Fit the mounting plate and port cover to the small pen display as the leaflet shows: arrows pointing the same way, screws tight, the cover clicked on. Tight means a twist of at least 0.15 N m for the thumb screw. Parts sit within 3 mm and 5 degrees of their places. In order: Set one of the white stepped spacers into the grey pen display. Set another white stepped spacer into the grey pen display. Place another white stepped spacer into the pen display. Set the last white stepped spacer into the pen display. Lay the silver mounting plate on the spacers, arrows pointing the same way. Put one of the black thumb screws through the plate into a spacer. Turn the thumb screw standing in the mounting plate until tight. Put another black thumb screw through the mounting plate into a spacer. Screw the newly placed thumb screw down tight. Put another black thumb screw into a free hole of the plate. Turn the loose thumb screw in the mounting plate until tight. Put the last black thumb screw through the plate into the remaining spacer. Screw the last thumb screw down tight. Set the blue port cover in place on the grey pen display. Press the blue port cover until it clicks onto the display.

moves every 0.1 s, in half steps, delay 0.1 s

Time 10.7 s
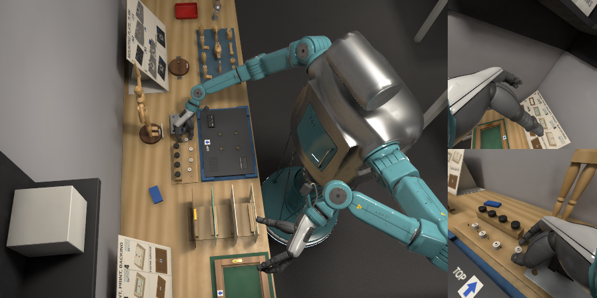C563 R466894458517582446405500470014t515526624i515567625m506543575e543824505 L528747307413549505500489599096t515512623i521394624m504394625e635728301

hold
Rt500505500i500496500
hold
Ri500496500
Rt500504500i500496500
Rt500504500i500496500
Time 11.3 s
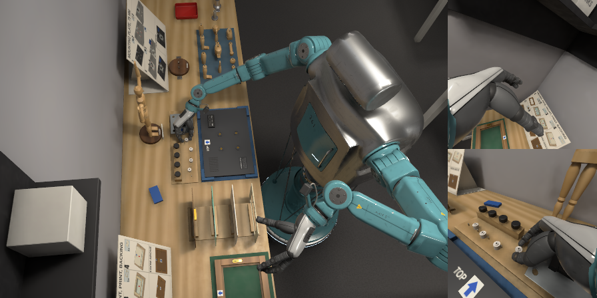C563 R466894458517582446405500470007t515531624i515563625m506543575e543824505 L528747307413549505500489599096t515512623i521394624m504394625e635728301

Ri500496500
Rt500504500i501495500
Rt500502499i501497499m500500499
Rt500506498i501494498m500500497
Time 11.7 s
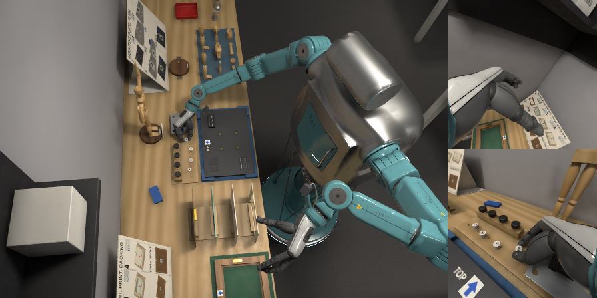C563 R466894458517582446405500470003t515533625i516560626m506543575e543824505 L528747307413549505500489599096t515512623i521394624m504394625e635728301

Rt500510496i501491496
R500496500t501510497m500500497
R500490500t501510497i501491497m500500497
R500484500m500500497
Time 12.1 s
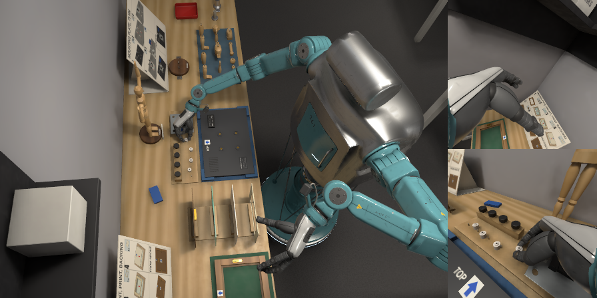C563 R466893458517582446405500470002t515534624i516559625m506544571e544824506 L528747307413549505500489599096t515512623i521394624m504394625e635728301

R500476500m500500497
R512466505502504501500
R536456510500514500500m500500497
R568460517500524500500
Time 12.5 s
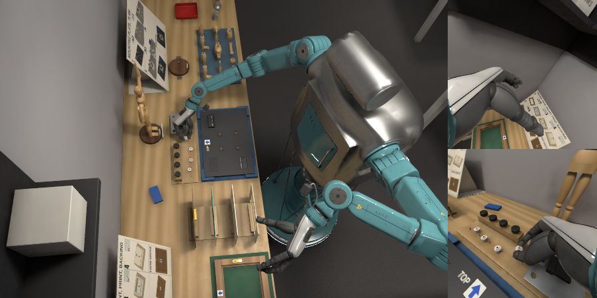C563 R468887459516583446404500472002t515534624i516559625m506544568e548822515 L527747307413549505500489599096t515512623i521394624m504394625e635728301

R595476517498532499500m500500497e589482589
R609490513497536500500e620510555
R607496514497538500500m500500497e648538513
R603504519497540500500e662548480
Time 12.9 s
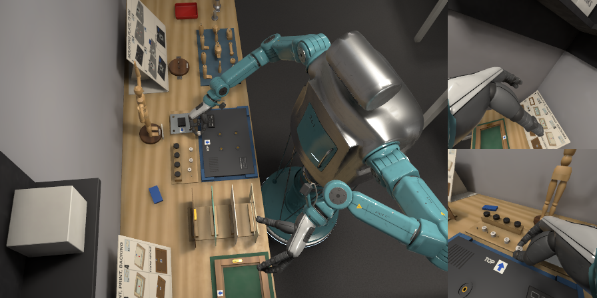C563 R487883462503582443400500495002t515534624i516559625m507544565e572823527 L528747307413549505500489599096t515512623i521394624m504394625e635728301

R598514525500540500500e662542456
R575522521500530500500m500501499e623526451
R540528512501516498500e562514466
R512524505
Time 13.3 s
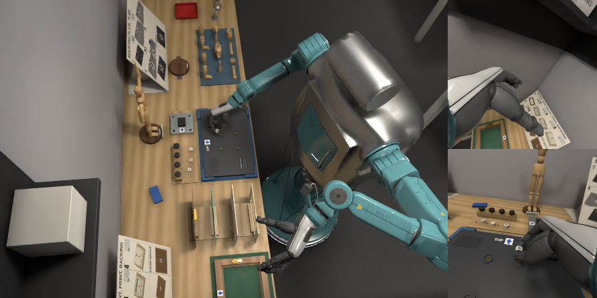C563 R504885465489582444402499518002t515534624i516559625m507544563e597829519 L528747307413549505500489599096t515512623i521394624m504394625e635728301

R502516501
hold
hold
hold
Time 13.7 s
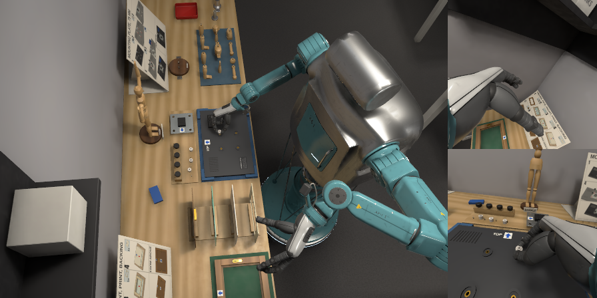C563 R504888466489582444402500519003t515534624i516559625m507545563e597829519 L528747307413549505500489599096t515512623i521394624m504394625e635728301

R500500500
hold
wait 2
R500506500
R502512501
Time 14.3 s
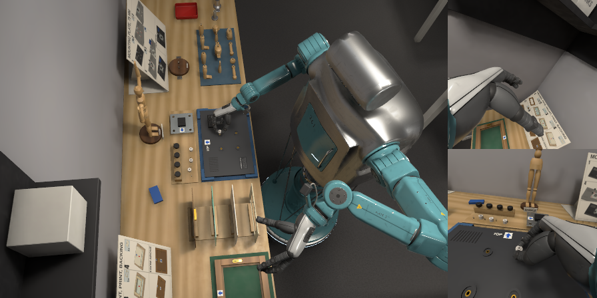C563 R504888466489582444402500519003t515534624i516559625m507545563e597829518 L528747307413549505500489599096t515512623i521394624m504394625e635728301

R500512500
R500508500
R500506500
hold
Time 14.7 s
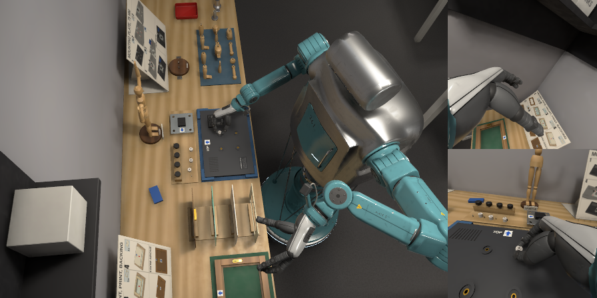C563 R505890466489582444402500519003t515534624i516559625m507545563e596830518 L528747307413549505500489599096t515512623i521394624m504394625e635728301

R500502500
hold
hold
Rt502510497
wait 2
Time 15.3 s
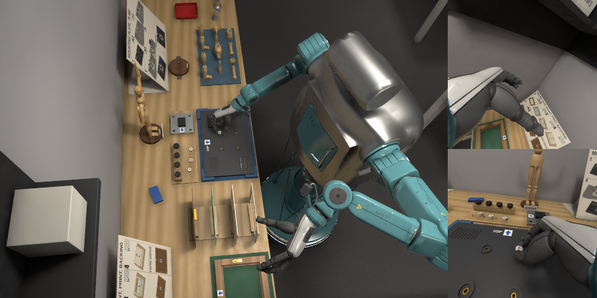C563 R505890466489582444402500519003t516534624i516559625m507545563e596830518 L528747307413549505500489599096t515512623i521394624m504394625e635728301

Rt501505499i501495499
R500500500500498500500t499500500i500499500
Rt499499500i500501500
R500496500t500498500i500501500
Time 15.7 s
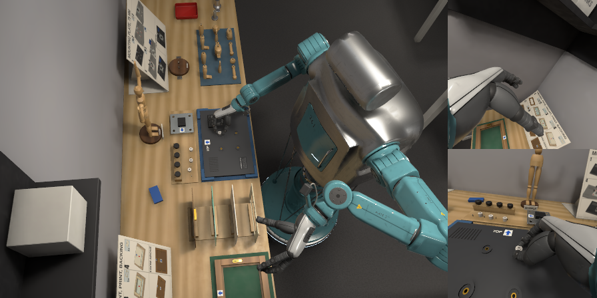C563 R505890466490582444402500518004t516533624i516560625m507545563e596829519 L528747307413549505500489599096t515512623i521394624m504394625e635728301

R500490500t500498500i500502500
R498480499t500497500i500503500
R491468495500506500500t500495500i500505500m500499504
R480460490500512500500t500495500i500505500
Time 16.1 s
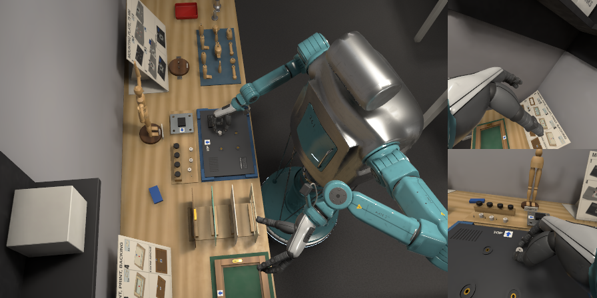C563 R504887465490582444402500518008t515531624i516563625m507545563e597830518 L528747307413549505500489599096t515512623i521394624m504394625e635728301

R462470477503522500500m500499508
R446484468503530500500
R437498463501534498500t500499500e474544402
R435504464501534498500m500500502e458530420
